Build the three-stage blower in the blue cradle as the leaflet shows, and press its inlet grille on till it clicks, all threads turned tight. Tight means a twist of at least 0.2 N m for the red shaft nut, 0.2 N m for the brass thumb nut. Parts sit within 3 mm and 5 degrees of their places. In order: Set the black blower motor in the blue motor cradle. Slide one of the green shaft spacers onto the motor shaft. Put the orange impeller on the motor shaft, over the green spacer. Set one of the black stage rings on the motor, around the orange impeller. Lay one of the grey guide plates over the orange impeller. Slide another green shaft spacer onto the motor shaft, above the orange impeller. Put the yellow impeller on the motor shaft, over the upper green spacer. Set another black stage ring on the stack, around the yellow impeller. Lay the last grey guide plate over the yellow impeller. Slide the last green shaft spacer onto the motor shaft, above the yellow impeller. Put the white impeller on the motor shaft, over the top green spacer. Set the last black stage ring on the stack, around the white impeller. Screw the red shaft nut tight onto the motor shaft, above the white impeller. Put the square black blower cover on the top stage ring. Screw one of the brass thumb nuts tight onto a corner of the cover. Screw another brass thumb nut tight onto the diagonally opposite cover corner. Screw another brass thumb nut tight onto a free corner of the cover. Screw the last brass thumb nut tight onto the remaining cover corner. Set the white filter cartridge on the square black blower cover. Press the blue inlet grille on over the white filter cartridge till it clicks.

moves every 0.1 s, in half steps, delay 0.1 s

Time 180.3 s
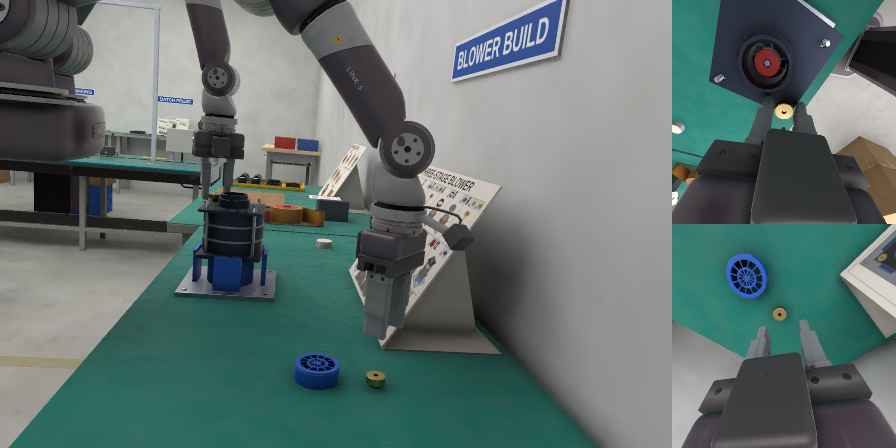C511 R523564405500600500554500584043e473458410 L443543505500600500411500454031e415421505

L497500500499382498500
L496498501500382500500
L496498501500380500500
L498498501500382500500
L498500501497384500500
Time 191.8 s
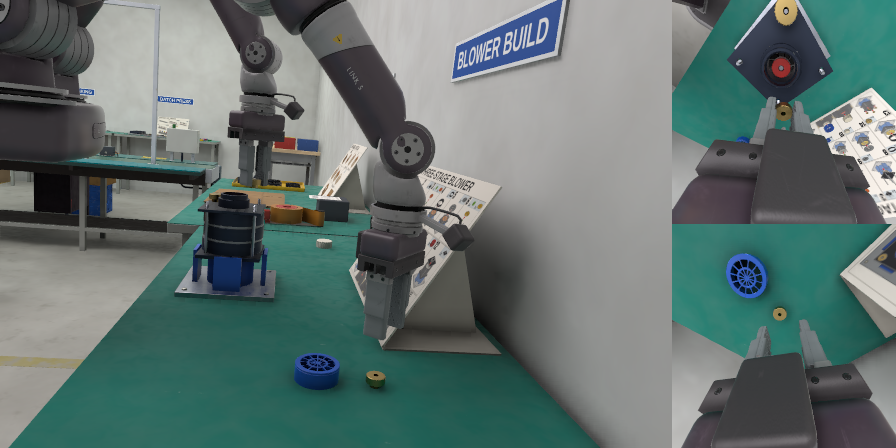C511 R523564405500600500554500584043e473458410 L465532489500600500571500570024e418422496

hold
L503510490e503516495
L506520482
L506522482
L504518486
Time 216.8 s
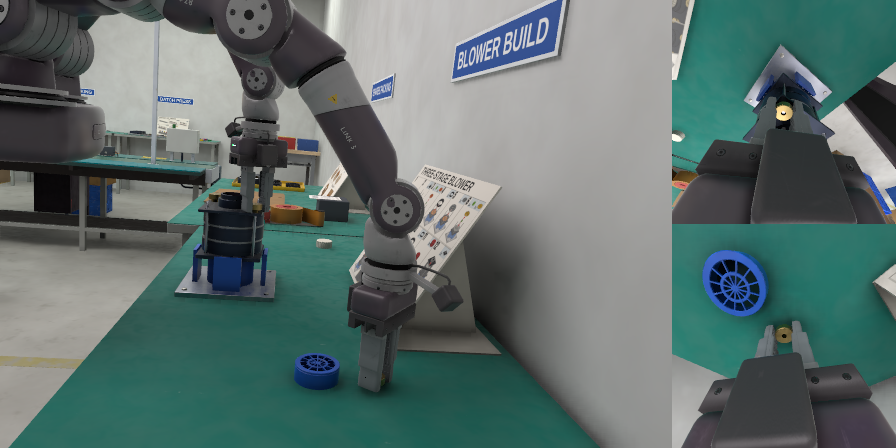C511 R522582403500600500554500584024e475473409 L467544485500600500412500453024e423432493

L500498503502582499500
L500498503500548497500
L498498501499516498500
hold
hold
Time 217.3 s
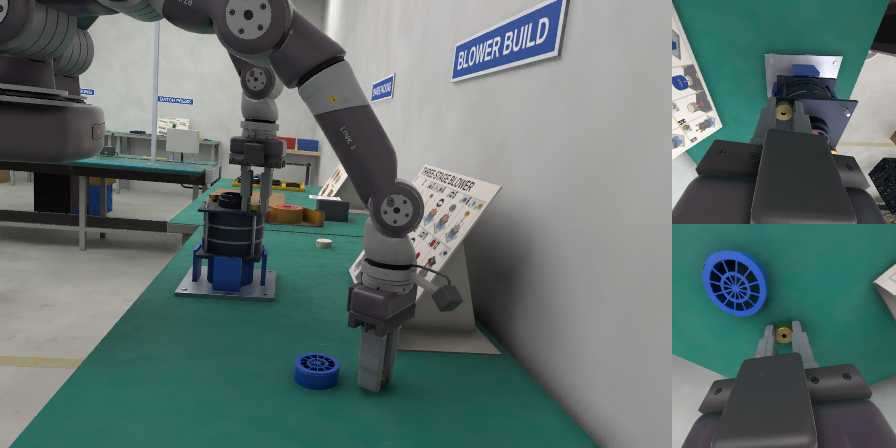C511 R522582403500600500554500584024e475473409 L467544485500600500400500507024e423432493

L498498501500502500510
L498498501500502500508
hold
hold
R497494502 L497494502
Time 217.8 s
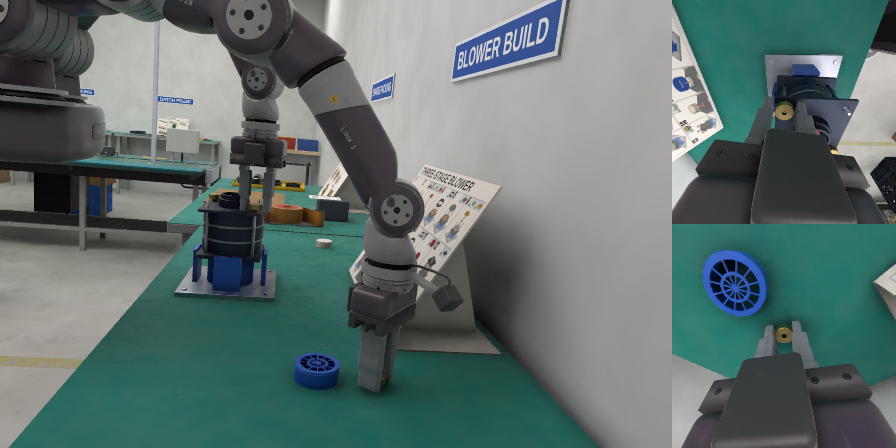C511 R522582403500600500554500584024e475473409 L467544485500600500400500508031e423432493

R494474505500498500500 L496472501
R486452511500496500500 L495448504500498500512
R468442530500488500500 L490442513500490500500
R450442550500478500500 L482448529500480500500
R437444562500472500500 L471472556500464500500
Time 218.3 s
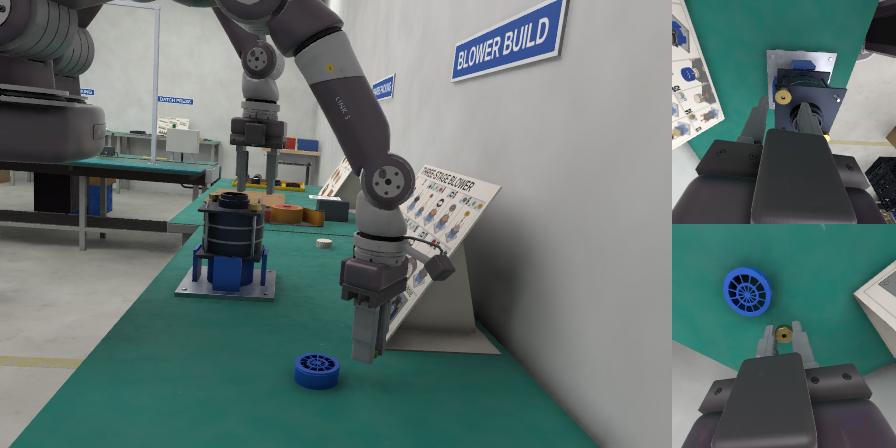C511 R518573407501600500548500588024e473463411 L466534487500600500400500503043e419426494

R432446566501472502500 L461498579500448500500
R431448567500472503500 L455514594500440500500
R431448570500470503500 L451520600500436500500
R431450570501470502500 L452528597500436500500
R429448569502470503500 L452534597501436502500
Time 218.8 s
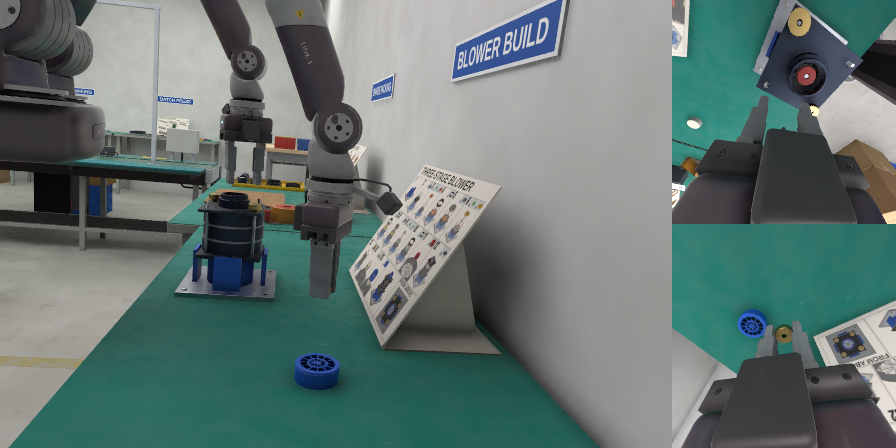C511 R501559425501600499523500597024e465443422 L455535509501600499411500454043e414421506

R431448567502470503500 L452540597501436502500
R431450567501470502500 L453542596503438500500
R431450567500472503500 L455544594503438500500
R429448569500472503500 L455546594502438499500
R431450567501470502500 L454544593502438499500
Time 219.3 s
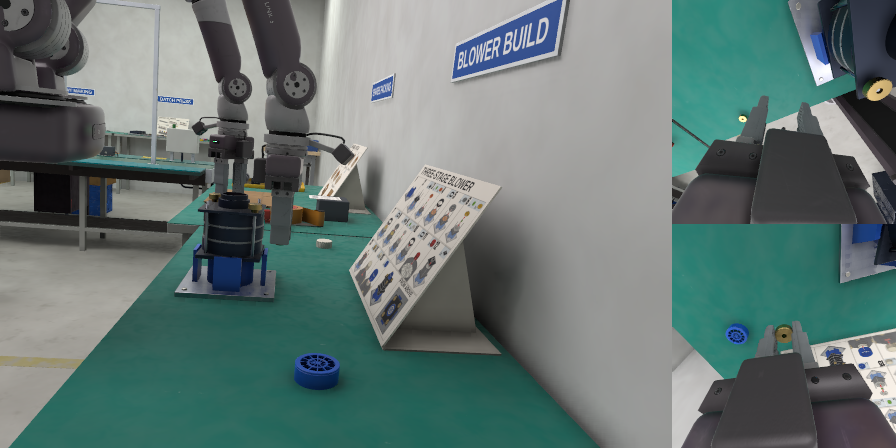C511 R483545444501600499496501600024e451428433 L443546535500600499453499412043e414426522

R431454567501470502500 L452544594501438502500
R429458569501470502500 L454544593501440502500
R429464571501470502500 L456544593503440500500
R426474574501468502500 L455544594503438500500
R424482575501468504500 L457542590503440500500
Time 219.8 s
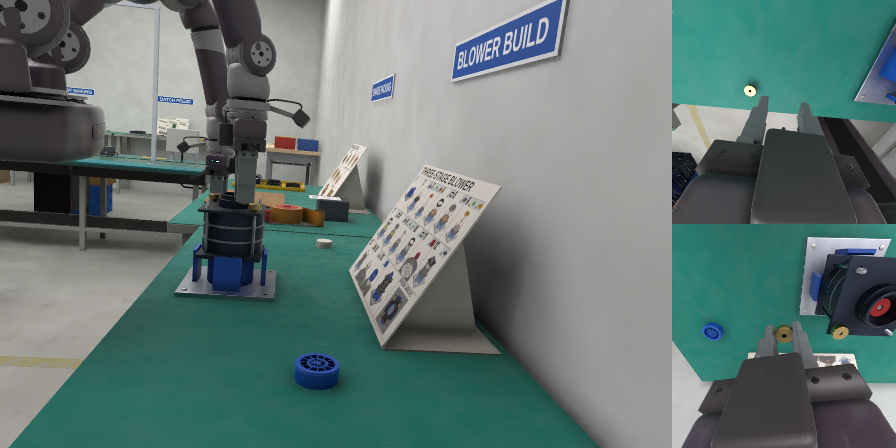C511 R464534463501600499469501595024e435418441 L432559560500600499508499400043e411435541

R426488574501468504500 L465532571503452500500
R428494570501468502500 L474524551503466500500
R444498555503474500500 L487512526503482500500
R457498539502482503500
R478498520502490503500 L499498498
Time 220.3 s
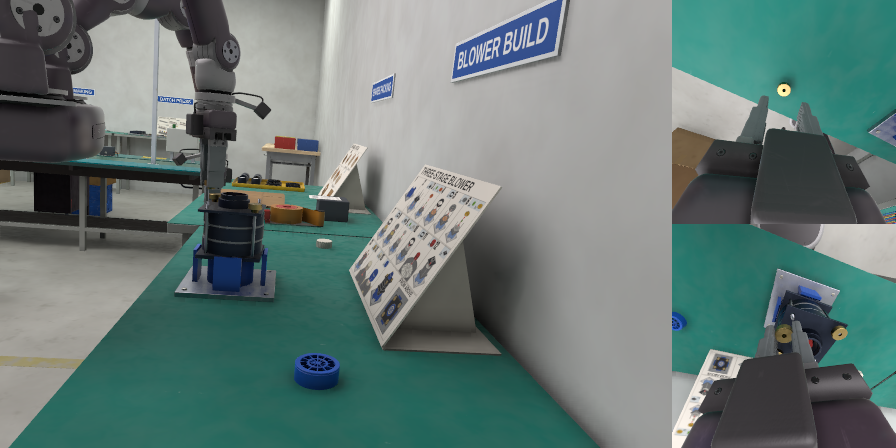C511 R447532481501600499445501583024e424417451 L425565575500600499540499408043e407444553

hold
hold
hold
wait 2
R499500496 L499496496
L501496494
